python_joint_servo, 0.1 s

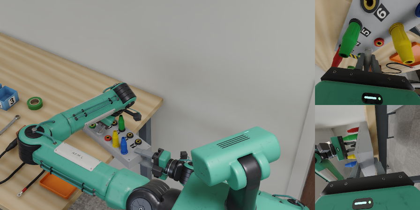R joints 52 -19 -89 66 -5 5 -34, 417 473 21, 1 100 0, 0 0 -100, 40. L joints -33 94 26 108 64 -97 117, 445 649 72, -7 50 -86, -99 -13 0, 21. Torso joints 523. Camera -701 -144 1438, 66 32 -68, 43 -90 0
right.servo_j([0.909, -0.324, -1.553, 1.149, -0.086, 0.088, -0.585])
right.gripper.move(0.040)
left.servo_j([-0.572, 1.633, 0.458, 1.890, 1.114, -1.691, 2.047])
left.gripper.move(0.021)
torso.move(0.523)

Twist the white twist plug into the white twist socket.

right.servo_j([0.907, -0.324, -1.549, 1.152, -0.088, 0.089, -0.589])
right.gripper.move(0.030)
left.servo_j([-0.515, 1.497, 0.482, 1.954, 0.987, -1.675, 1.756])
left.gripper.move(0.000)
